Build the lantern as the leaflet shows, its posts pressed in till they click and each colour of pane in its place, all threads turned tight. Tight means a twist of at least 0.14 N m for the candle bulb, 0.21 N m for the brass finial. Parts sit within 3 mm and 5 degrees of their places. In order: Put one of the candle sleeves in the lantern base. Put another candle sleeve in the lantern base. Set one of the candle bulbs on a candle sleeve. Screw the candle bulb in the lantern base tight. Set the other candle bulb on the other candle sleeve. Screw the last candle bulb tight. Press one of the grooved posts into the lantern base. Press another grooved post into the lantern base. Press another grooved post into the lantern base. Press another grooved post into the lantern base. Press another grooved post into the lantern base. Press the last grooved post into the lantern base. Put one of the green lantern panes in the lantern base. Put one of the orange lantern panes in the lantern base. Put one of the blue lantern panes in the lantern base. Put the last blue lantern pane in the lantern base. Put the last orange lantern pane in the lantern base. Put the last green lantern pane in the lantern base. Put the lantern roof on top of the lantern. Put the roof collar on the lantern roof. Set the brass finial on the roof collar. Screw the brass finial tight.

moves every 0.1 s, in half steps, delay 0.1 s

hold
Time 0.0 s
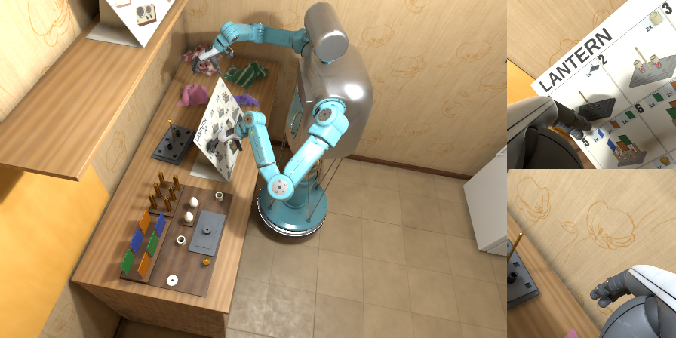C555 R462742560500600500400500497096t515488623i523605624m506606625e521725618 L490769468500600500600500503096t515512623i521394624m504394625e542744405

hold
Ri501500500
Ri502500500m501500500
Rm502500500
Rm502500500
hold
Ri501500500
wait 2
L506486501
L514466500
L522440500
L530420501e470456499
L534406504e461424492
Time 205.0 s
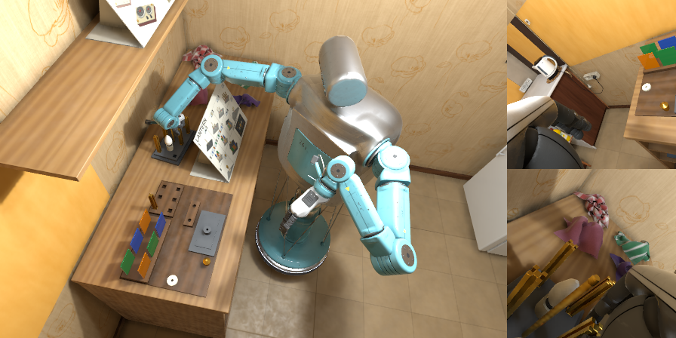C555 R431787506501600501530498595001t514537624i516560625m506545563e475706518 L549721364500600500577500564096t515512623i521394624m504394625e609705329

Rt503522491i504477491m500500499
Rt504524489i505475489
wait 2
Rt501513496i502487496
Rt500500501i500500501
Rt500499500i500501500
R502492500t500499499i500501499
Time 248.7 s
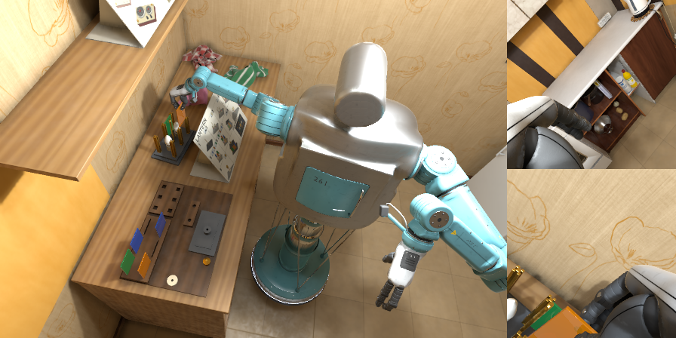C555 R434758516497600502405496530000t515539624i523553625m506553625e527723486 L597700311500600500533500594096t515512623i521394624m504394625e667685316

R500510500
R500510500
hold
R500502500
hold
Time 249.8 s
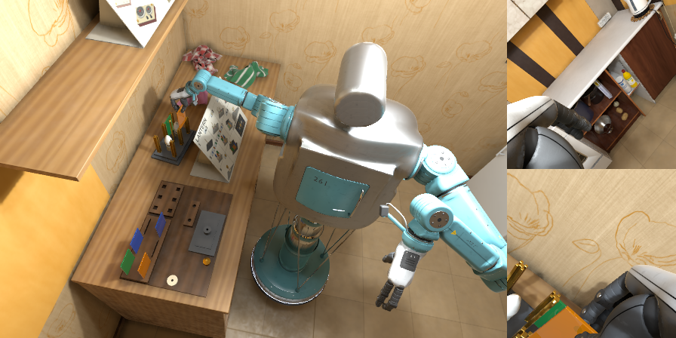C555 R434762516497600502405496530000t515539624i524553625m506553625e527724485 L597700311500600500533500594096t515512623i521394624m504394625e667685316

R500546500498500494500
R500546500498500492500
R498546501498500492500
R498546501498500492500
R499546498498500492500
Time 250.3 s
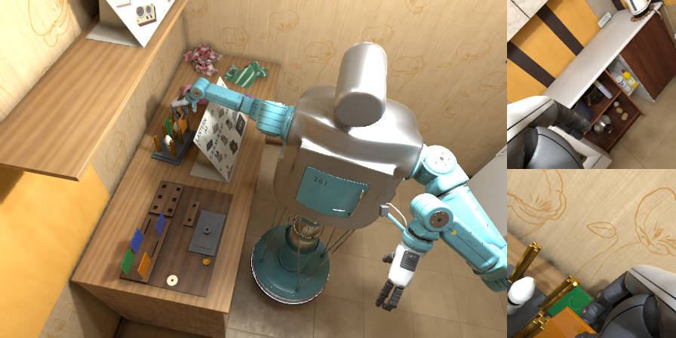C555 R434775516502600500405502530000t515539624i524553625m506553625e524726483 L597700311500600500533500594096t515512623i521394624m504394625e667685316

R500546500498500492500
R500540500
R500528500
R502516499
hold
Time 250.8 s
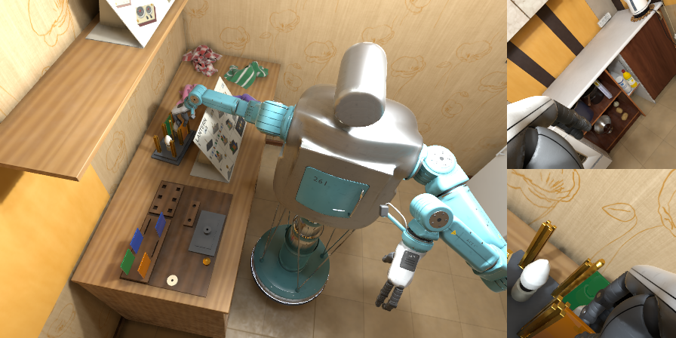C555 R434786516507600498405507530000t515539624i524553625m506553625e520728481 L597700311500600500533500594096t515512623i521394624m504394625e667685316

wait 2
Rt501506498i500497499m500497499
Rt500499500i500499500m500499500
Ri500501500m500501500
R500498500t500498500i499502500m500502500
R500482500t500498500i500502500m500502500
R499460498t500497500i500503500m500503500
R500434484t500493500i500509500m500508500
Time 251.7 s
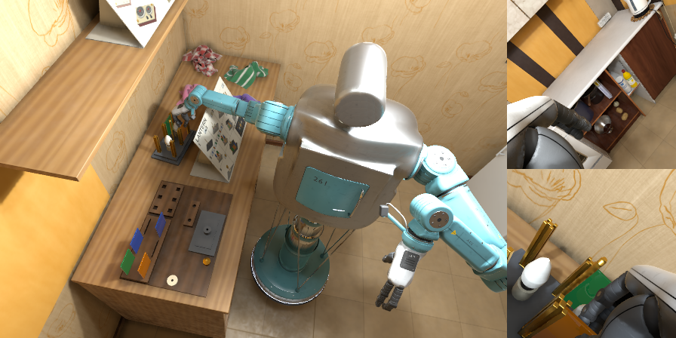C555 R434785516507600498405507530004t515536624i524556626m507556625e520728482 L597700311500600500533500594096t515512623i521394624m504394625e667685316

R497422466500498500500
R495426437e515498502
R493440415498496501500m500502500e512510492
R493458398498496501500
R493470392500496500500
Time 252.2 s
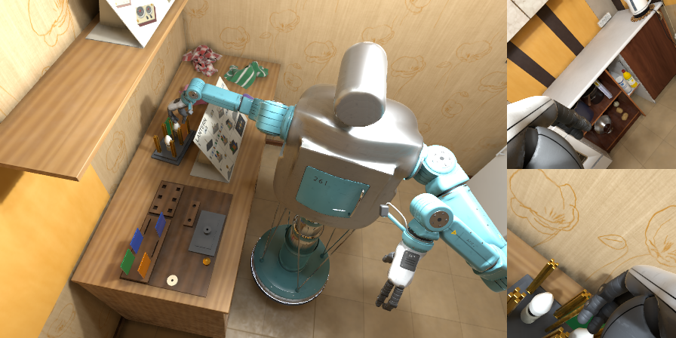C555 R434768504506600499404506529019t515530624i524564626m507564625e524727483 L597700311500600500533500594096t515512623i521394624m504394625e667685316

R493478390501496502500
R492484388
R492488388499498502500
R492490388
R492494388498496501500
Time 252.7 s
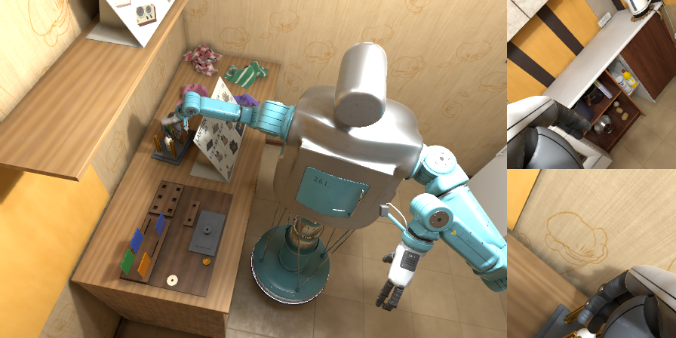C555 R432762475504600499404504527020t515530624i524565626m507564625e523732477 L597700311500600500533500594096t515512623i521394624m504394625e667685315

R492496388500496500500
R492500388501496502500
R492502386
R492506386499498502500
R492508388501498502500
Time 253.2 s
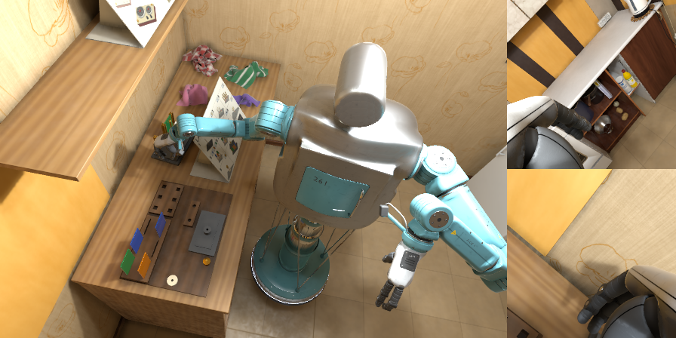C555 R430762446503600500403503524020t515530624i524565626m507564625e515739468 L597700311500600500533500594096t515512623i521394624m504394625e667685315

R492512388501496502500
R494514388
R495520389499498502500
R493524392501498502500
R494534394501496502500e472510441
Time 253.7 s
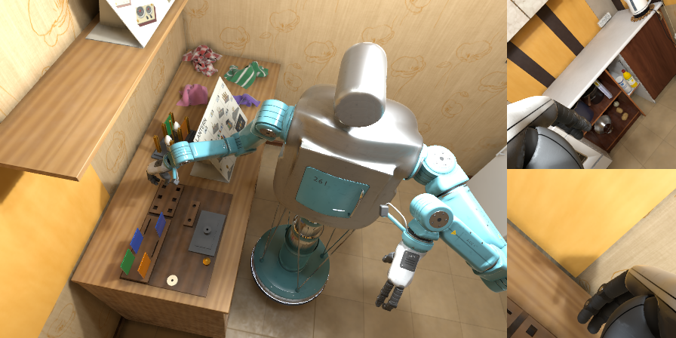C555 R428765417501600500403501522020t515530624i524565626m507564625e506744453 L597700311500600500533500594096t515512623i521394624m504394625e667685315

R493544398
R495562414498496501500
R497576435498496501500
R498578463
R499568488
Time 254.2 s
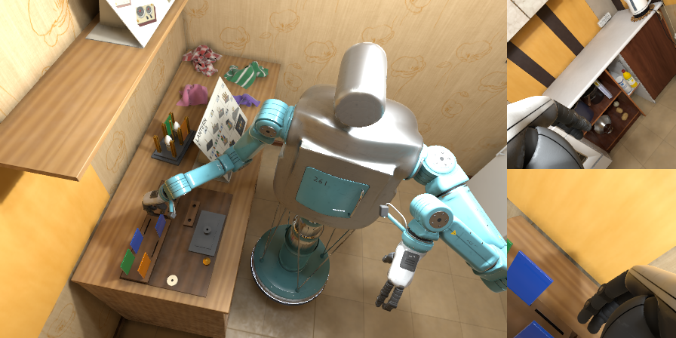C555 R427778393500600500402500520020t515530624i524565626m507564625e502747439 L597700311500600500533500594096t515512623i521394624m504394625e667685316

R498556501
R501544502
R501524502
hold
hold
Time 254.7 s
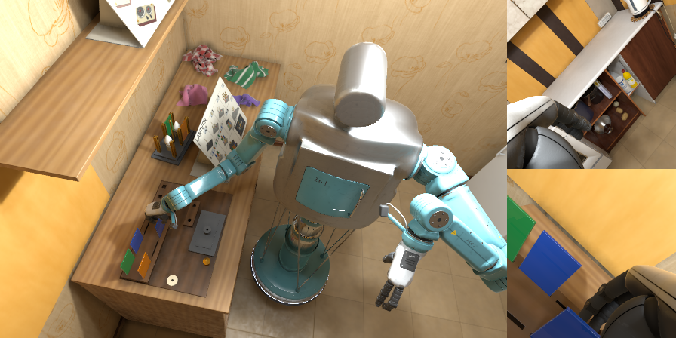C555 R427791391500600500402500519020t515530624i524565626m507564625e504748437 L597700311500600500533500594096t515512623i521394624m504394625e667685316

R500500500
hold
R500500500500498500500t500504500i500493499m500495500
hold
Rt500504500m500495500
Rt500503500i500495500m500495500
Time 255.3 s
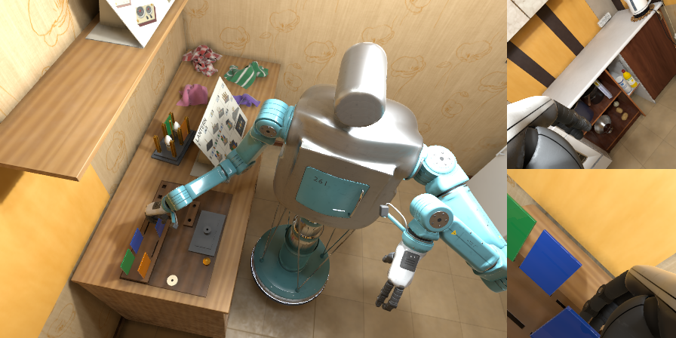C555 R427792392500600500402500518013t515532624i524560625m507560625e505748438 L597700311500600500533500594096t515512623i521394624m504394625e667685316

Rt500503500m500495500
Rt500503500i500496500m500495500
Rt500503500i500495500m500495500
Rt500504500m500496500
Rt500501499i500499499m500499499
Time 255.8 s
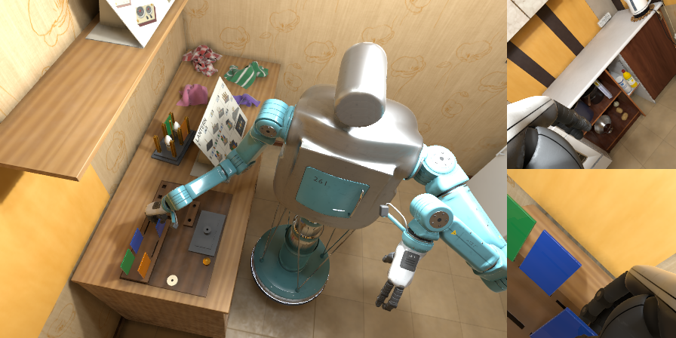C555 R427792392500600500402500518002t515536624i524554626m507553626e505748438 L597700311500600500533500594096t515512623i521394624m504394625e667685316

Rt500507498i499498499m499498498
R500502500t501512496i498496498m499496497
Rt501512496m499495497
Rt501512496i499494497m500494497
hold
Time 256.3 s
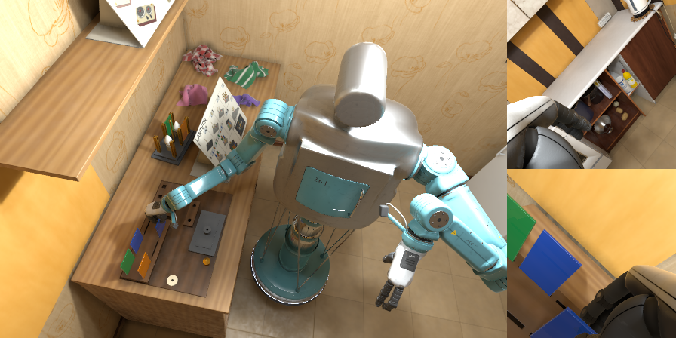C555 R426792392500600500402500518000t515538624i523553625m506553625e504748438 L597700311500600500533500594096t515512623i521394624m504394625e667685316

R500490500i499494498
R500472500
R500452500500502500500e486494504
R501436502500504500500
R501422512500512500500
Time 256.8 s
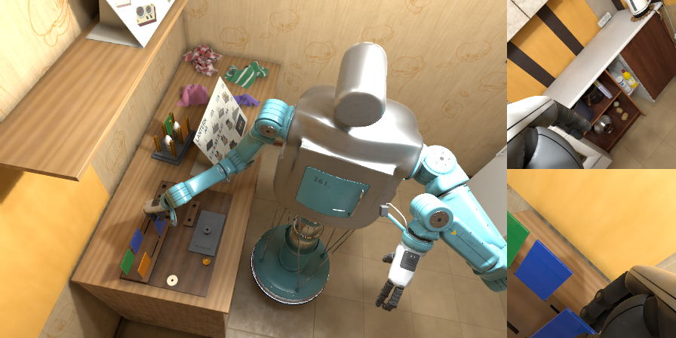C555 R427785392500600500402500519000t515538624i524552625m507553625e503748438 L597700311500600500533500594096t515512623i521394624m504394625e667685316

R504412524500526500500
R508412537502534499500
R513418546502538499500
R514426560502540501500
R517432572502540501500
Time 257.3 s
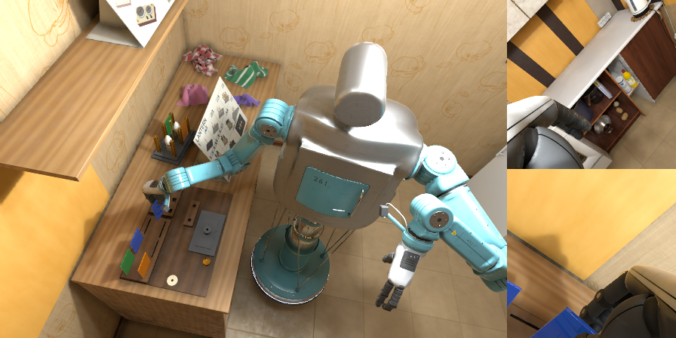C555 R428765399499600500408500540000t515538624i524552625m507553625e500747435 L597700311500600500533500594096t515512623i521394624m504394625e667685316

R519438584502540501500e510506475
R521444592502538501500e529516432
R522452598502538499500e529514415
R519458601504538499500e510502429
R512462605504538499500e487494454
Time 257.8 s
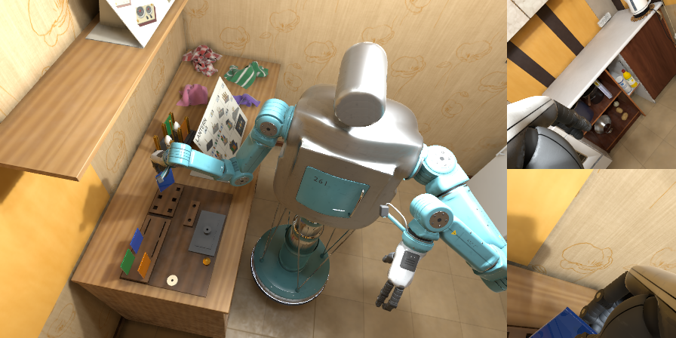C555 R433748423498600500430498571000t515538624i524552625m507553625e503749425 L597700311500600500533500594096t515512623i521394624m504394625e667685316

R504464607504538499500e470486467
R494466609504540501500e457478464
R486470608504540501500e445470459
R479474605504540501500e433460460
R471478605504540501500e425450467
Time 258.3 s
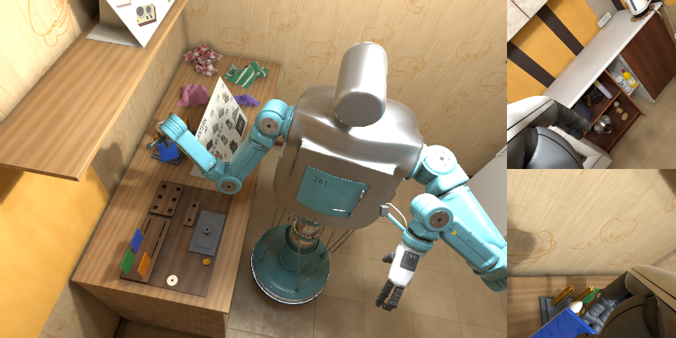C555 R433739450498600502458497591000t515538624i524552625m507553625e495744414 L597700311500600500533500594096t515512623i521394624m504394625e667685316

R462484606504540499500e420440474
R457490601504540499500e424438496
R457500593504538501500e438450523
R460510583504538501500
R466522572504540501500
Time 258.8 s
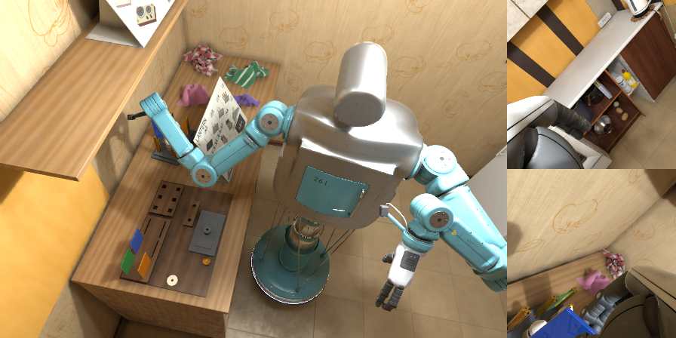C555 R423737476500600504492496600000t515538624i524552625m507553625e476730411 L597700311500600500533500594096t515512623i521394624m504394625e667685316

R471534560504540501500
R475550546502538499500
R481566536502534499500
R488568524502526501500
R495558514502514501500
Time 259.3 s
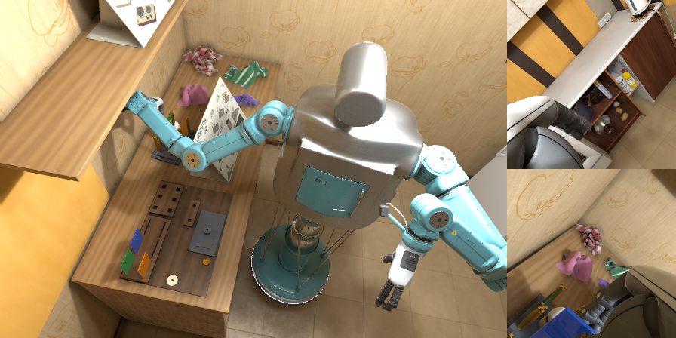C555 R417749489502600505525494597000t515538624i524552625m507553625e468723421 L597700311500600500533500594096t515512623i521394624m504394625e667685316

R499538504501506502500
R500518500
R500506500500500500500t502512496
R500500500
hold
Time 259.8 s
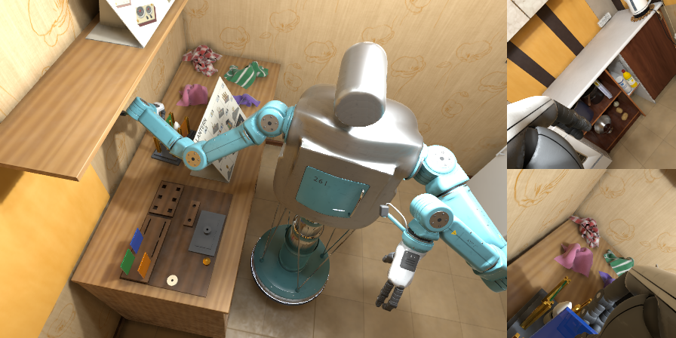C555 R416756490502600505530494595000t516538624i524552625m507553625e468724423 L597700311500600500533500594096t515512623i521394624m504394625e667685316

hold
R501502502499500502500
R501504504497500505500
R501506504
R501508502
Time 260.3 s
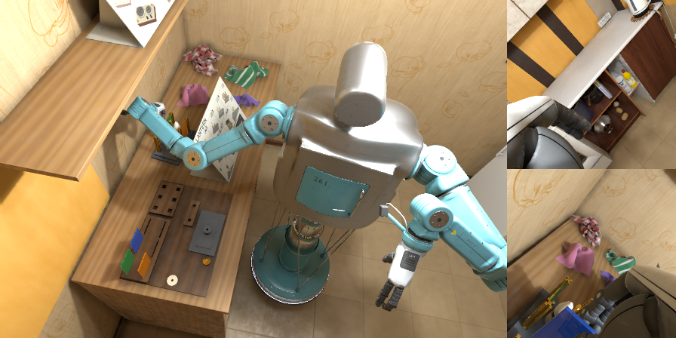C555 R416757490500600504530496595000t516538624i524552625m507553625e468724423 L597700311500600500533500594096t515512623i521394624m504394625e667685316

R500510500
R499510498
R500510500
R500510500
R500510500
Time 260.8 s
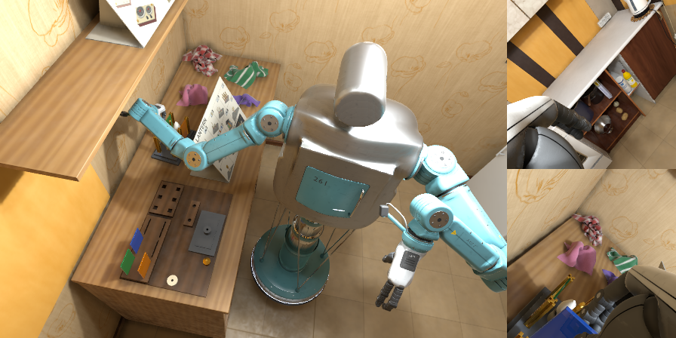C555 R416759490500600504530496595000t516538624i524552625m507553625e469725423 L597700311500600500533500594096t515512623i521394624m504394625e667685316

R500508500
R500506500
hold
hold
hold
R500518500
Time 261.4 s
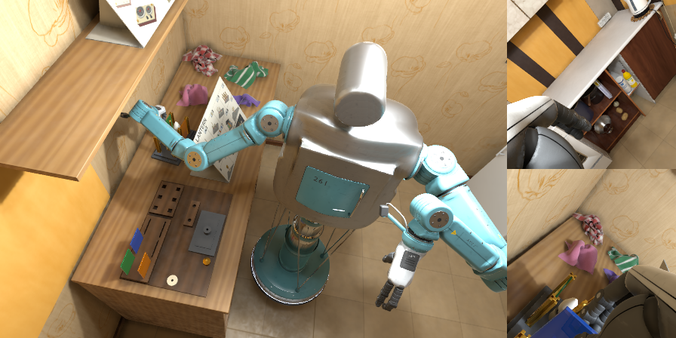C555 R416761490500600504530496595000t516538624i524552625m507553625e469725423 L597700311500600500533500594096t515512623i521394624m504394625e667685316

R500536500
R502546499
R500546500
R500548500
R500546500
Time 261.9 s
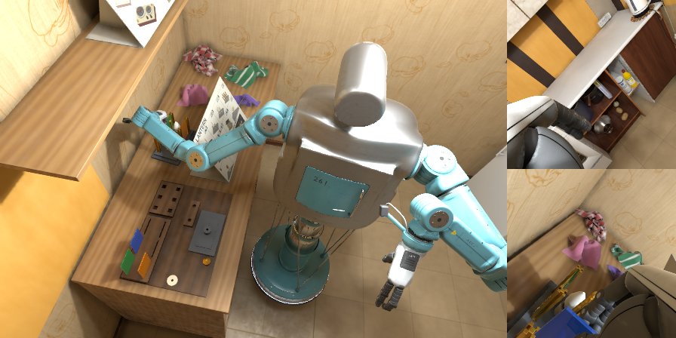C555 R416769490500600504530496595000t516538624i524552625m507553625e471727424 L597700311500600500533500594096t515512623i521394624m504394625e667685316

R502546499
R500546500
R500546500
R500544500
R500532500
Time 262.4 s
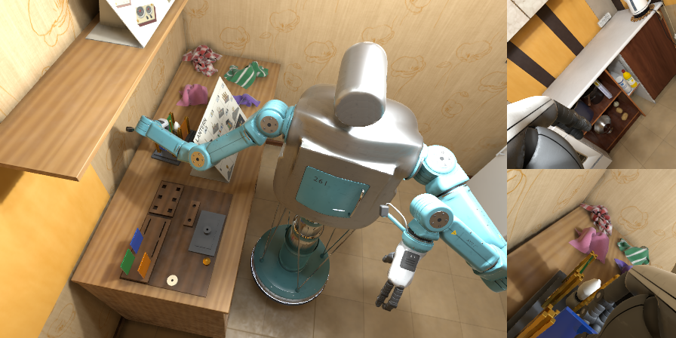C555 R417782490500600504530496595000t516538624i524552625m507553625e472729426 L597700311500600500533500594096t515512623i521394624m504394625e667685316

R500520500
hold
R500502500
R500500500
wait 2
Rt501506498i499497499m499497499
Rt500499500i500499500m500499500
Ri500501500m500501500
R500498500t500499500i500502500m500502500
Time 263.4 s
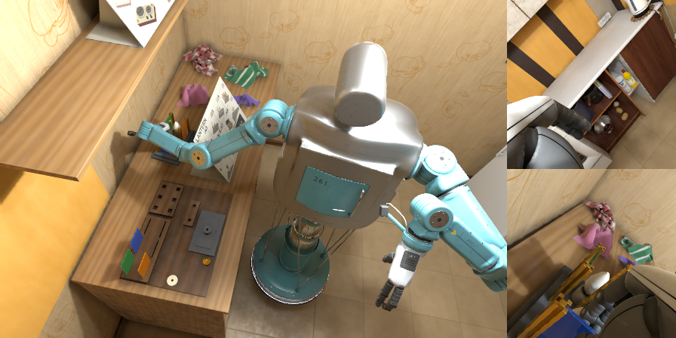C555 R417786490500600504530496595001t516537624i524553626m507553625e473729428 L597700311500600500533500594096t515512623i521394624m504394625e667685316

R500482500t500499500i500503500m500503500
R499460498500498500500t500498500i500503500m500503500
R499442490500488500500t500492500i500509500m500509500
R498436478499478498500t500494500
R496446464499470498500
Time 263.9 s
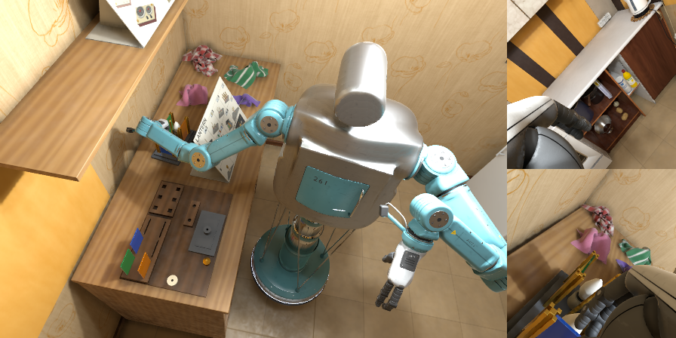C555 R416779489499600504527496596010t515533624i524558625m507558625e473730425 L597700311500600500533500594096t515512623i521394624m504394625e667685316

R495460452499464498500
R495470437499462498500i500501500
R494478423499462498500m499501500
R492486409499462498500
R491492399499462498500
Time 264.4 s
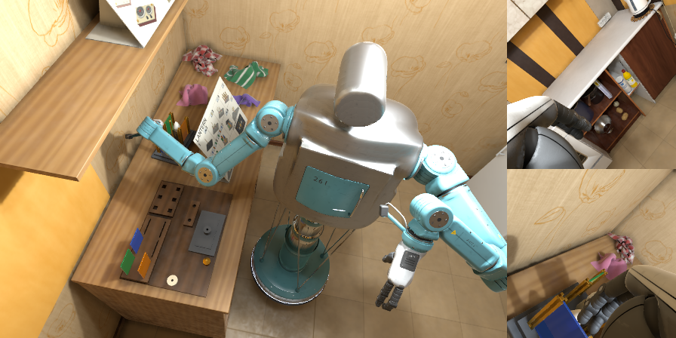C555 R415769475500600504496496600020t515529624i524564625m507564625e479734412 L597700311500600500533500594096t515512623i521394624m504394625e667685316

R491496392498464499500
R491500391498464499500
R490502389498466499500
R490502387498466499500
R490502389498466499500
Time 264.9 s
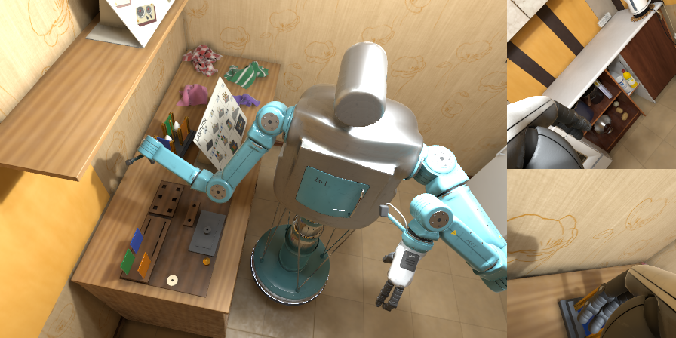C555 R413768448500600503463497593020t515529624i524564625m506565625e489736398 L597700311500600500533500594096t515512623i521394624m504394625e667685316

R490502389498466499500
R490502389498466499500
R490502389498466501500
R490502389498466501500
R491502391498464501500
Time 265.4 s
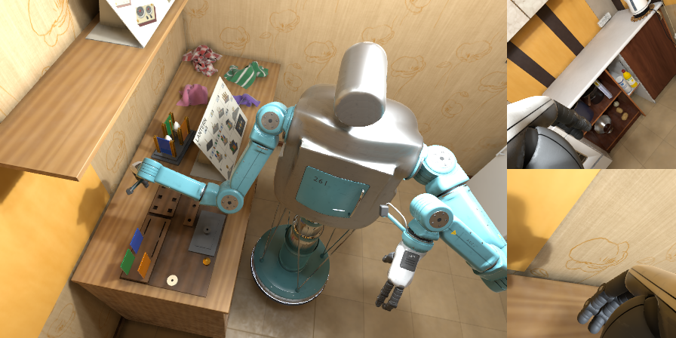C555 R411768418500600502437499578020t515529624i524564625m506565625e497736389 L597700311500600500533500594096t515512623i521394624m504394625e667685316

R491504391498464499500
R491506391498464499500
R491512399498462501500
R492518409498460501500
R494524425498462501500
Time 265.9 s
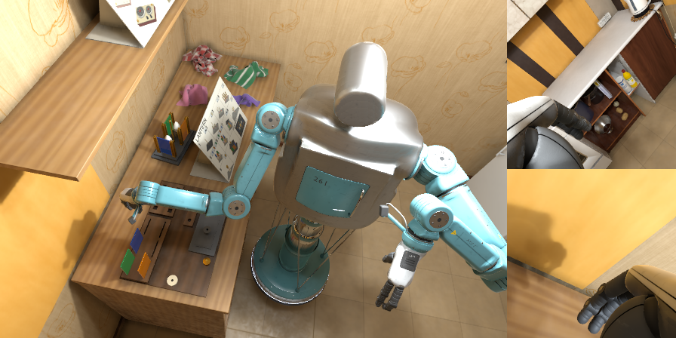C555 R408769390500600501415500553020t515529624i524564625m506565625e501733383 L597700311500600500533500594096t515512623i521394624m504394625e667685316

R493530438498462501500
R495546452500464500500
R496558464500468500500
R499564480498478501500
R498562494
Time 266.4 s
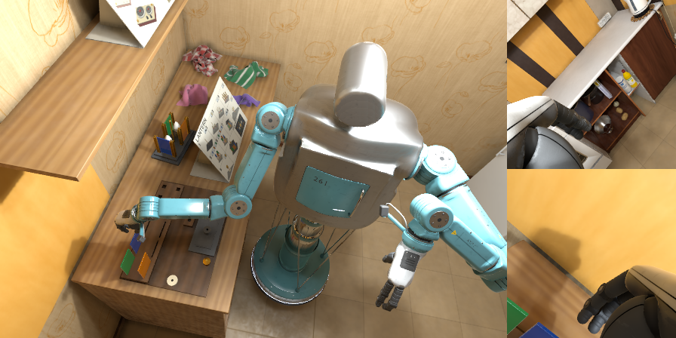C555 R407779375500600501403500523020t515529624i524564625m506565625e502735385 L597700311500600500533500594096t515512623i521394624m504394625e667685316

R499554502
R499540502
R501524502
hold
R500500500
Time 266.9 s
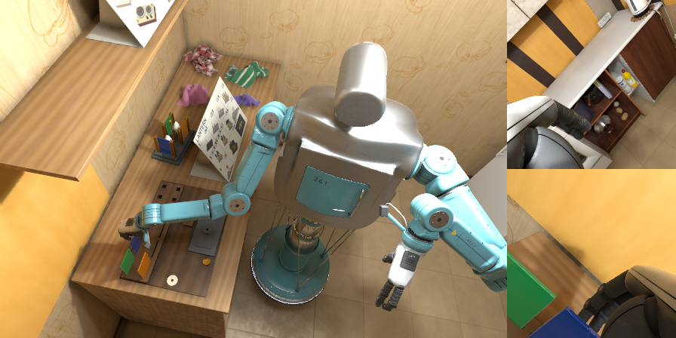C555 R407791374500600500402500519020t515529624i524564625m506565625e501737389 L597700311500600500533500594096t515512623i521394624m504394625e667685316

hold
hold
Rt500504500i500495500m500495500
R498498499
Rt500504500i500494500m500495500
Rt500503500i500494500m500495500
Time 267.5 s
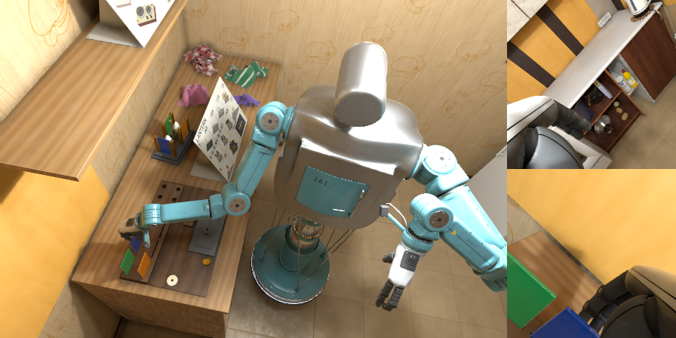C555 R406791374500600500402500519013t516533624i524560626m506560625e501737389 L597700311500600500533500594096t515512623i521394624m504394625e667685316

Rt499503500i500494500m500495500
Rt499503501i500494500m500495500
Rt500504501i500495500m500495500
Rt500505500m500495500
Rt500503499i499497499m500499499
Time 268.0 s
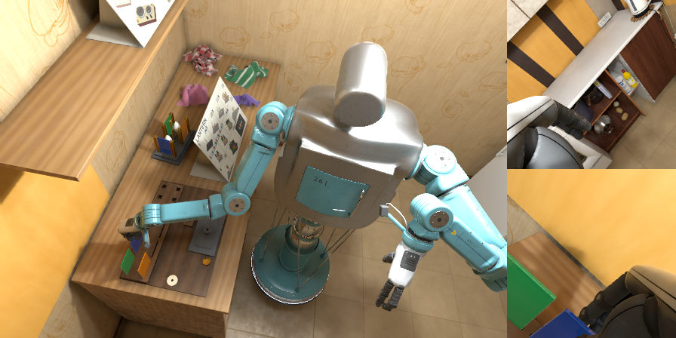C555 R406791374500600500402500519003t515536625i525553626m506554626e501737389 L597700311500600500533500594096t515512623i521394624m504394625e667685316

Rt501508497i498495498m500498498
Rt501513495i498493497m500496497
Rt502514495i498493497m500495497
Rt501514495i498492497m499494497
R500498500
R500482500
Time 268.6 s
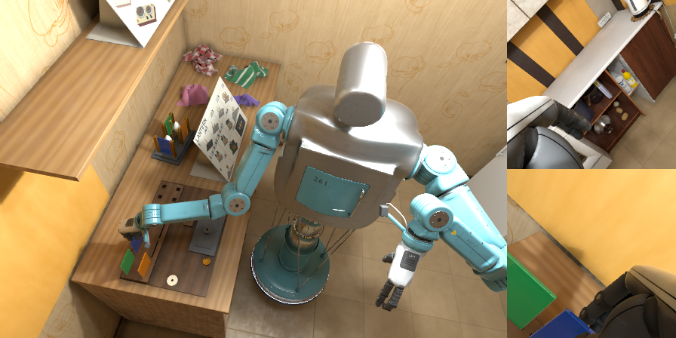C555 R406791374500600500402500519000t515538624i524552626m506553625e501737389 L597700311500600500533500594096t515512623i521394624m504394625e667685316

R500464500
R502444508500506500500
R503434518500514500500
R504436536500524500500
R506442552502532499500
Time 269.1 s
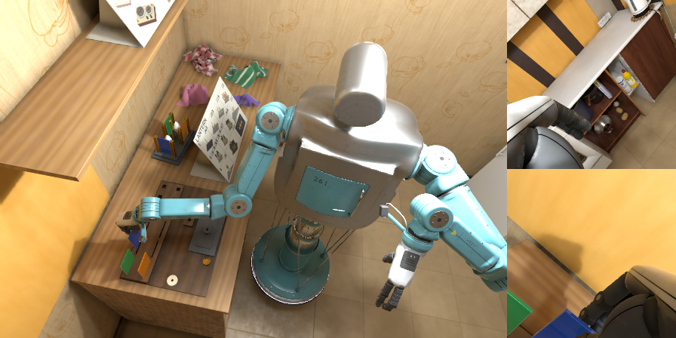C555 R407781376500600500403500523000t515538624i524551626m506553625e502736386 L597700311500600500533500594096t515512623i521394624m504394625e667685316

R509448572502538499500
R513450586500538500500
R514456598500536500500
R514460604502534499500
R514466606502530501500
